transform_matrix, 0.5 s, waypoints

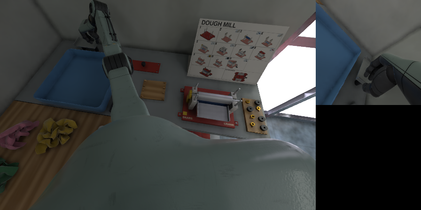R 925 120 890, 27 -2 -96, 56 82 14, 18, tips 19 38 149, 31 75 149, 9 75 150, -13 49 80. Base. Camera 89 -22 1410, 43 -15 -89, -34 -94 0
matrix: -0.786 0.556 0.271 0.925 0.572 0.820 -0.023 0.120 -0.235 0.137 -0.962 0.890; gripper: 0.018; thumb: 0.019 0.038 0.149; index: 0.031 0.075 0.149; middle: 0.009 0.075 0.150; ring: -0.013 0.049 0.080
base: 0.000 0.000 0.000

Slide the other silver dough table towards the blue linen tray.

matrix: -0.782 0.573 0.247 0.929 0.589 0.808 -0.011 0.120 -0.206 0.137 -0.969 0.874; gripper: 0.019; index: 0.030 0.074 0.150; ring: -0.013 0.048 0.079
